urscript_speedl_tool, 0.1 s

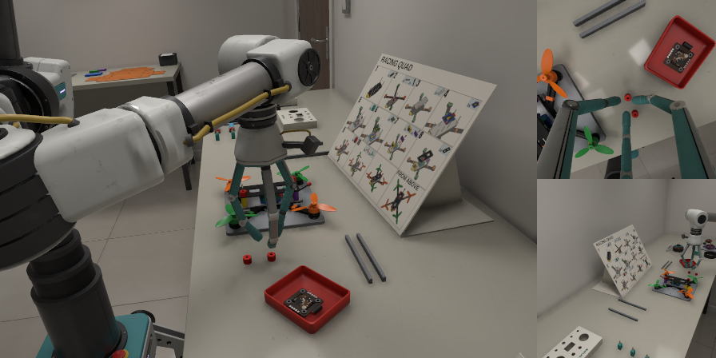R -28 380 583, 1 100 0, -74 1 -68, 24, tips 0 -18 199, 16 9 200, -16 9 200. Base. Camera 428, -3 42 91, 100 8 0

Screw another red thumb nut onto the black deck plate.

speedl(in_tool([0.000, 0.000, 0.000, 0.00, 0.00, 0.00]), a=5)
rq_move(221)
set_thumb([0.000, 0.000, 0.000])
set_index([0.000, 0.000, 0.000])
set_middle([0.000, 0.000, 0.000])
set_base([0.000, 0.000, 0.00])
